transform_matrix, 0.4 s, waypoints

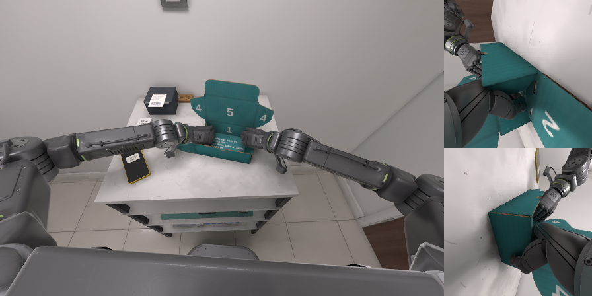R 507 -87 886, 70 -12 -70, 13 99 -4, 13, tips 12 29 103, 16 56 104, 2 53 103, -10 54 102, -23 55 92. L 535 85 868, 77 -8 -63, 17 98 8, 0, tips 14 -36 103, 17 -47 105, 4 -43 106, -10 -39 101, -23 -41 91. Base. Camera 123 5 1357, 59 3 -81, 6 -100 0
right matrix: -0.698 0.126 0.704 0.507 0.057 0.991 -0.121 -0.087 -0.713 -0.044 -0.699 0.886; gripper: 0.013; thumb: 0.012 0.029 0.103; index: 0.016 0.056 0.104; middle: 0.002 0.053 0.103; ring: -0.010 0.054 0.102; little: -0.023 0.055 0.092
left matrix: -0.613 0.172 0.771 0.535 0.174 0.981 -0.081 0.085 -0.770 0.084 -0.632 0.868; gripper: 0.000; thumb: 0.014 -0.036 0.103; index: 0.017 -0.047 0.105; middle: 0.004 -0.043 0.106; ring: -0.010 -0.039 0.101; little: -0.023 -0.041 0.091
base: 0.000 0.000 0.000

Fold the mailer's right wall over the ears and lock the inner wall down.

right matrix: -0.710 0.131 0.692 0.508 0.044 0.989 -0.142 -0.088 -0.703 -0.070 -0.708 0.875; gripper: 0.000; thumb: 0.012 0.037 0.100; index: 0.016 0.053 0.103; middle: 0.002 0.052 0.103
left matrix: -0.606 0.176 0.775 0.536 0.176 0.981 -0.085 0.083 -0.775 0.085 -0.626 0.865; thumb: 0.009 -0.063 0.087; index: 0.016 -0.027 0.095; middle: 0.004 -0.038 0.103; ring: -0.009 -0.038 0.100
